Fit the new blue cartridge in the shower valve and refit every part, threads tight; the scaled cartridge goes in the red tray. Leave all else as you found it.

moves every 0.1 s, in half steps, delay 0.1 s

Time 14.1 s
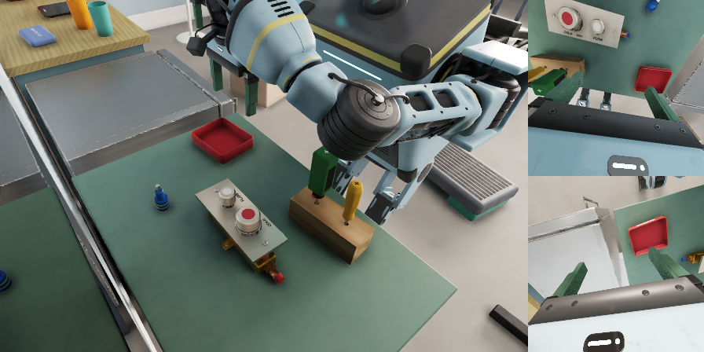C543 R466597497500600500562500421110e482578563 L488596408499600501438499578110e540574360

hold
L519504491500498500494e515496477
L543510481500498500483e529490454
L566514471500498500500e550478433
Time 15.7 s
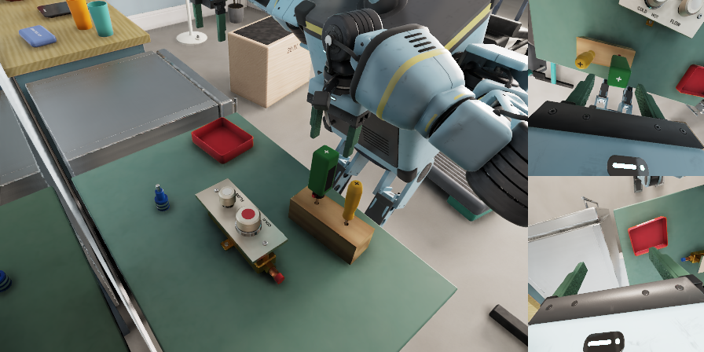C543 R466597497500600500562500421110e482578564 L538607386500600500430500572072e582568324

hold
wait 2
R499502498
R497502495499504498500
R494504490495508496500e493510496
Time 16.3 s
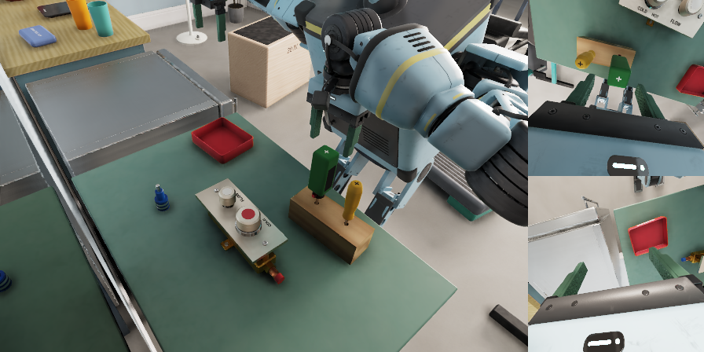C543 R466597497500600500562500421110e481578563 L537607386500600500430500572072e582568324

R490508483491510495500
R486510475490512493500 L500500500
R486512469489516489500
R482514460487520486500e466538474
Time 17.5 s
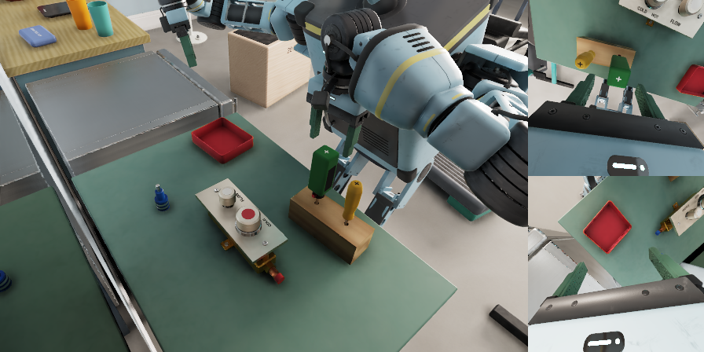C543 R457605465526593475517470406110e462597540 L537607386500600500430500572072e582568324

R508510388506526477500e463512402
R515506386510526480500e468502400
R522506384515526483500e473492395
R530504384518526488500e480484393
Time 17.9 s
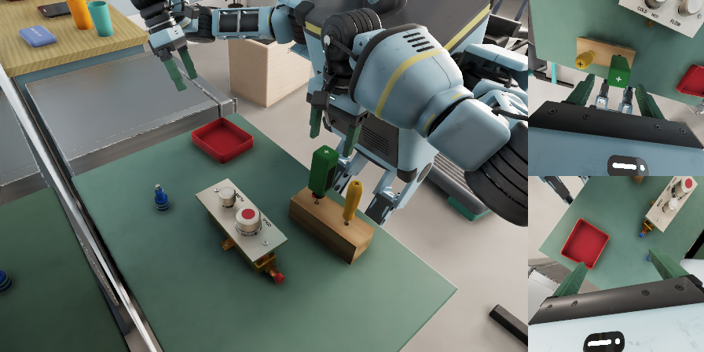C543 R459607441537589474492475404110e454600519 L537607386500600500430500572072e582568324

R536504385521526491500e488478395
R541504389522526494500e495470393
R545504396523526500500e502466395
R548504403524528505500e510460399
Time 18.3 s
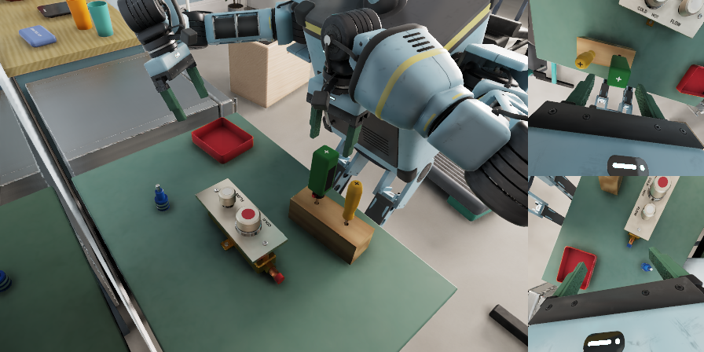C543 R467609416539590481472492404110e451595495 L537607386500600500430500572072e582568324

R548504410523528508500e516456405
R548506416522528512500e523456409
R546506426519528514500e528456414
R541506435516526517500e532456424
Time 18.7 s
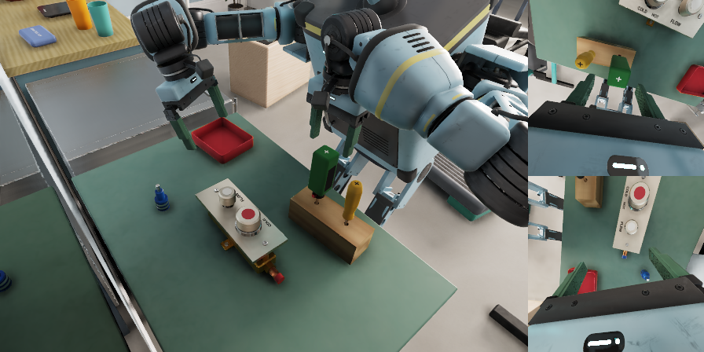C543 R478610396531595490453507412110e455586473 L537607386500600500430500572072e582568324

R537506442514526518500e534458437
R533504447511524520500e537458442
R527504456509522519500e535462449
R523506463506520516500e531472457
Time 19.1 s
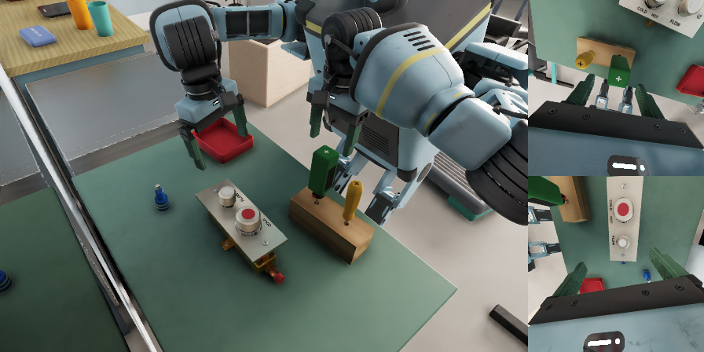C543 R487611381515599498434508426110e464574455 L537607386500600500430500572072e582568324

R517502467504518516500e529478464
R513502475502514515500e525480470
R512502480501512511500e520480479
R508500486502508509500
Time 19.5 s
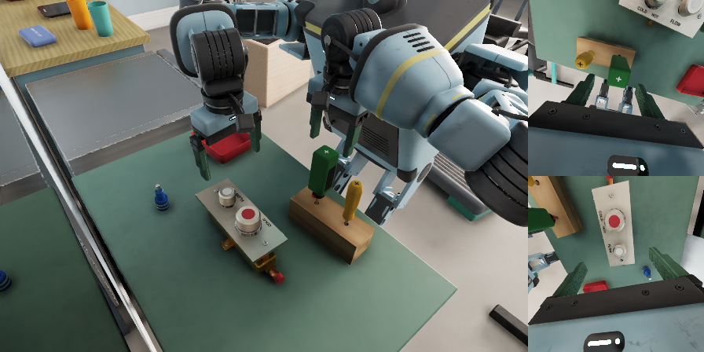C543 R491612375503600500424502435110e470570448 L537607386500600500430500572072e582568324

R505498491500504506500
hold
hold
R501504498500500500483
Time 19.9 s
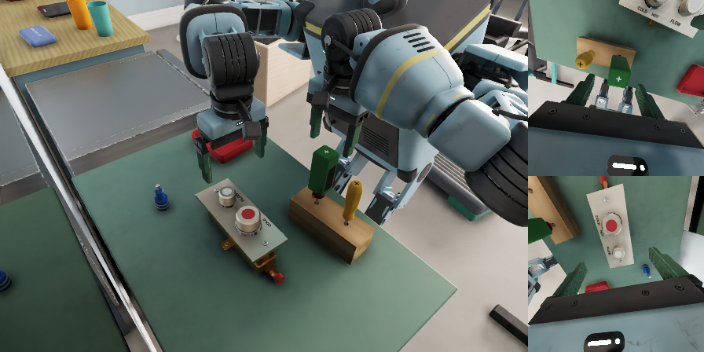C543 R492612373500600500422500437110e472568447 L537607386500600500430500572072e582568324

R507520491
R515542483500500500466
R522564475
R523576469
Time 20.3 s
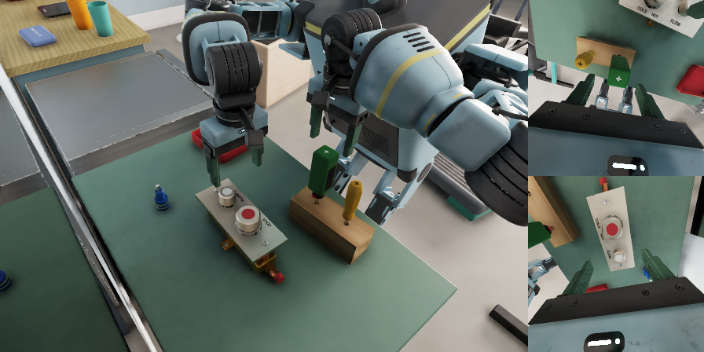C543 R493617371500600500422500438079e472571445 L537607386500600500430500572072e582568324

R520568472
R516548481500502500500
R509524490
hold
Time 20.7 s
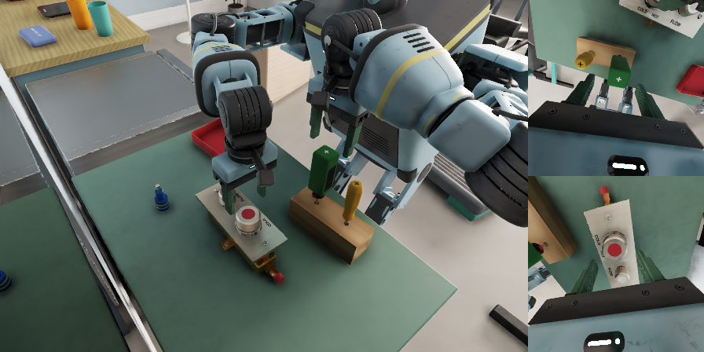C543 R498631366500600500422500438068e476578440 L537607386500600500430500572072e582568324

hold
hold
hold
R498516499 L498510501
R499532502 L495518503500498500500
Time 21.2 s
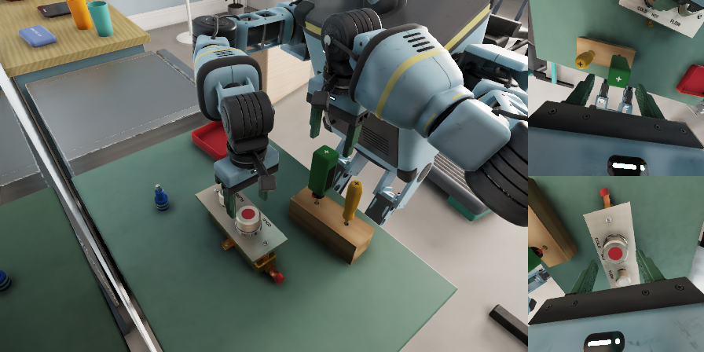C543 R498632365500600500421500438068e476579439 L537607386500600500430500572072e582568324

R501540502 L493520502
R501538502 L493520502499498502500
R499536502 L496538501
R500530500 L498558499
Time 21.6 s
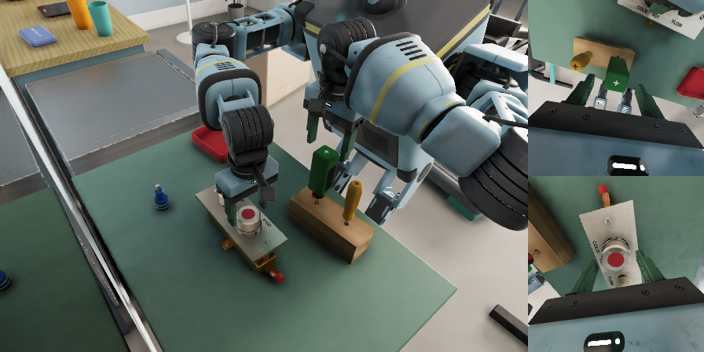C543 R498640366500600500421500438068e476584440 L536612387499600500429500571072e580571324

R501518498 L500568500e499530496
L500562500
L500538500
hold
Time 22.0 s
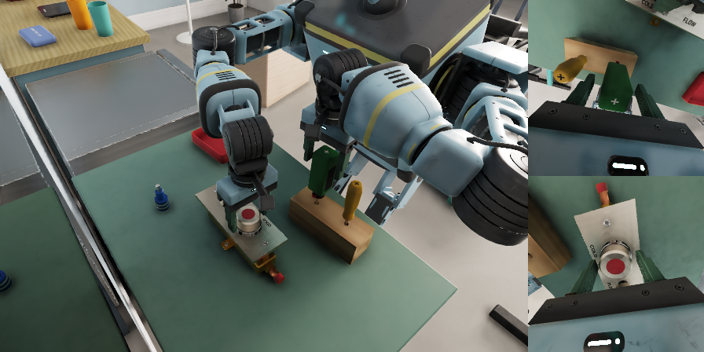C543 R498643366500600500421500438068e476585439 L536624387500600500429500571072e580576323

hold
R500500500500500500474 L500498500500500500460
L500500500500500500460
L500500500500500500462
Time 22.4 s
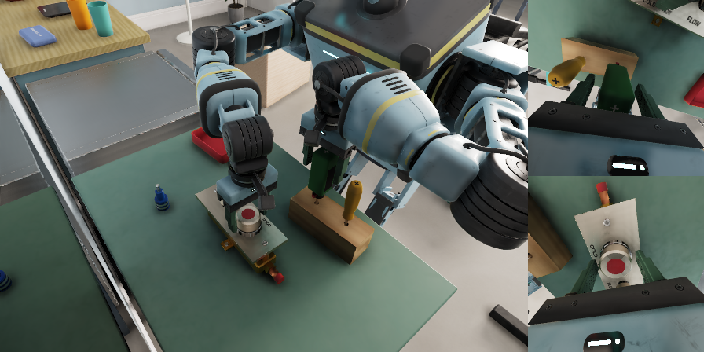C543 R498643366500600500421500438060e476585439 L536626387499600500429500571068e580577323

hold
hold
hold
hold
hold
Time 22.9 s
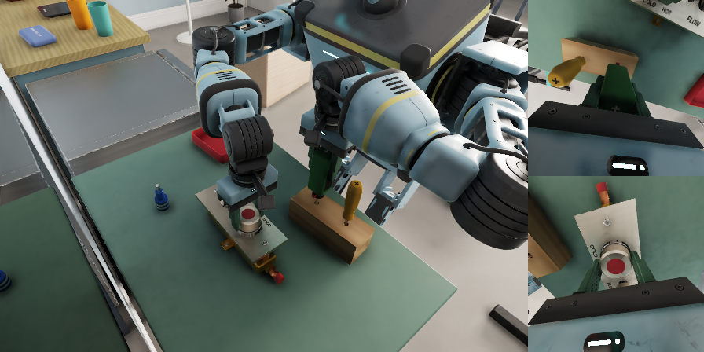C543 R498643366500600500421500438051e476585439 L536626387499600500429500571041e580577323

R500486500 L500478500
R500474500 L500454500
R500458500 L500434500
R498446501500498500500 L501424502
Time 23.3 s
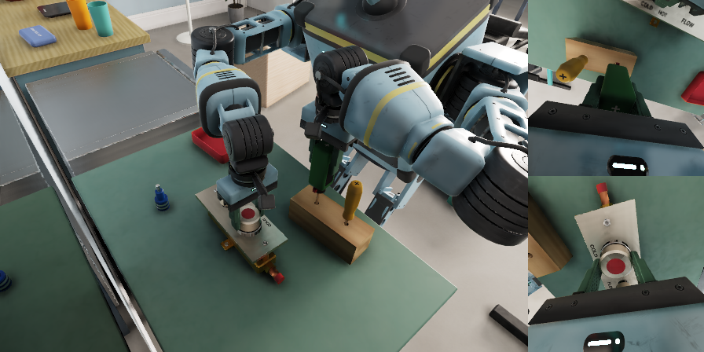C543 R498641366500600500421500438051e475585440 L536620386500600500429500571041e580575323

R480466505500496500500 L501424496
R454474510500492500500 L500430485
R425486514501488498500 L499438460e532470496
R405500519501486498500 L501446436e560468488
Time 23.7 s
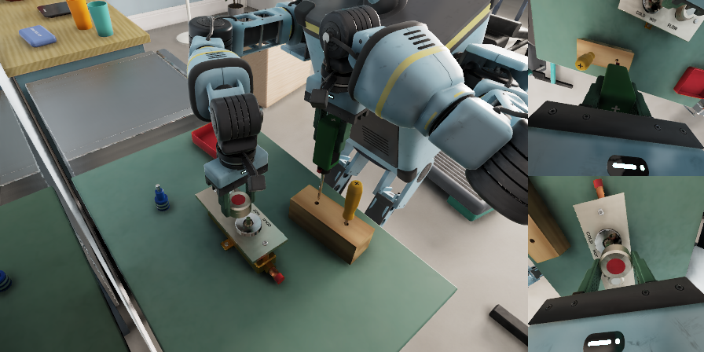C543 R489633368500600500425500434051e473580443 L536602383500600500430500571041e584565324

R398516522500484500500 L503458416e569480484
R400528522499484502500 L504470404501500498500e572482487
R403538521500484500500 L501480399e565490489
R407552520502484501500 L501484399e563494491
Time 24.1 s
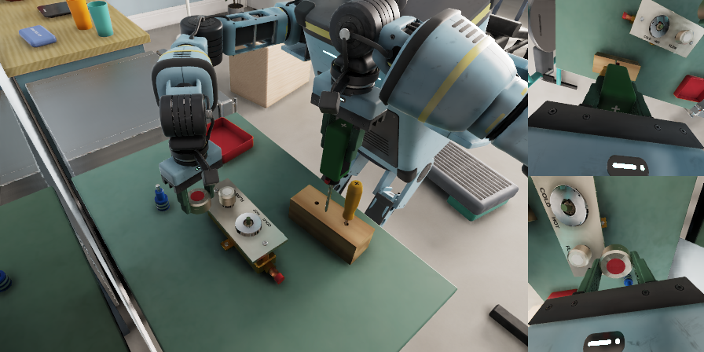C543 R467639372501600500434500425051e467584449 L537595362500600501429500571041e599562321

R419566517502484501500 L502488397e552498494
R432576514499484502500 L504492397
R451588511499484502500 L504498397e533510495
R467588507500486500500 L501500399500500500500e527498499
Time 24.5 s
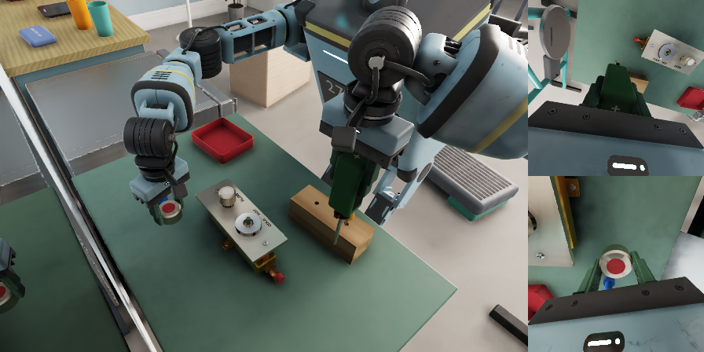C543 R452653375500600500442500418051e467590450 L537594342500600500430500571041e607562320

R485572502500490500500 L501502401
R496548501 L502506405
R500526500499498502500 L502510426
R500512500500498500517 L499514450
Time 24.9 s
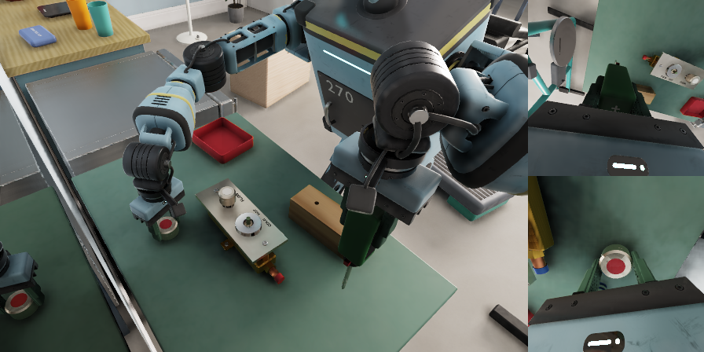C543 R449667375500600500447500415051e468598449 L538595321500600501429499571041e612564320

L498508477
L500502494
hold
hold
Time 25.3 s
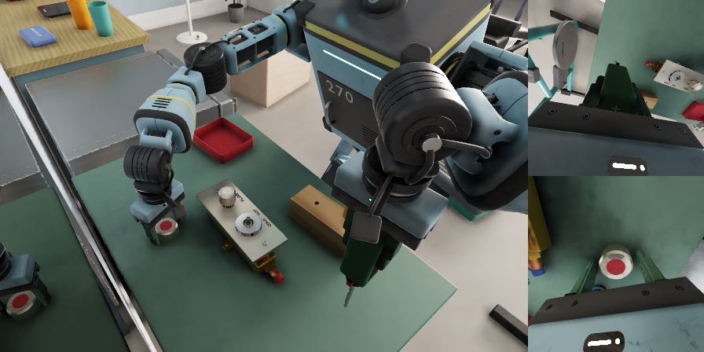C543 R449667375500600500448500415068e469599448 L538597316500600500429500571041e612566319

hold
R500500500
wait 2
R500480500
R502454501500502500497
R506428502498508499500
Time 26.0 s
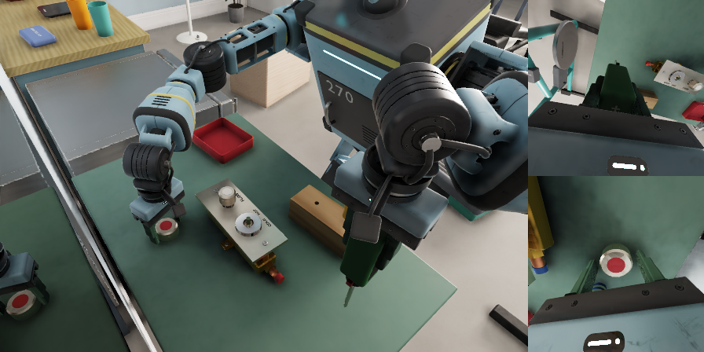C543 R449664375500600500448500415066e469598448 L538597316500600500429500571041e612566319

R513414504500512500495
R532412505500516500500
R552420506500518500496 L500498500
R568432511500520500500
